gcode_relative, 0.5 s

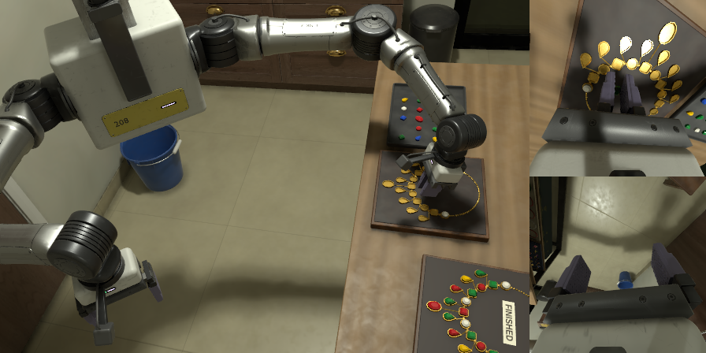R 603 -151 1054, 0 0 -100, 0 -100 0, 94. L 526 532 870, -10 -24 -97, -93 38 0, 13. Camera 1068 -1 1742, -65 18 -74, 40 91 -13

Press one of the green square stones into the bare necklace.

T2 G91 G1 X28.2 Y-13.6 Z-14.5 A-0.2 B0.4 C-14.0 S0.3
